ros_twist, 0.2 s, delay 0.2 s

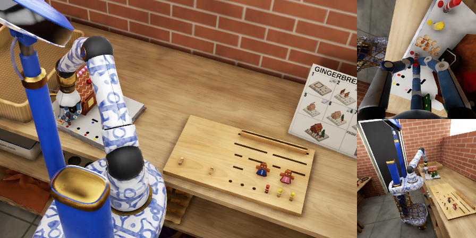R 360 412 868, -5 6 -100, 99 -11 -6, 6, tips 0 -14 146, 11 5 146, -6 3 146. Base. Camera -697 -444 2216, 65 24 -72, 38 -92 3

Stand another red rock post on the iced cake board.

twist: {linear: {x: -0.002, y: -0.003, z: -0.017}, angular: {x: 0.00, y: 0.00, z: 0.00}}
gripper: {position: 0.000}
thumb: {thumb_x: 0.000, thumb_y: -0.035, thumb_z: 0.015}
index: {index_x: 0.031, index_y: 0.040, index_z: 0.026}
middle: {middle_x: -0.012, middle_y: 0.009, middle_z: 0.010}
cmd_vel: {linear: {x: 0.000, y: 0.000}, angular: {z: 0.00}}
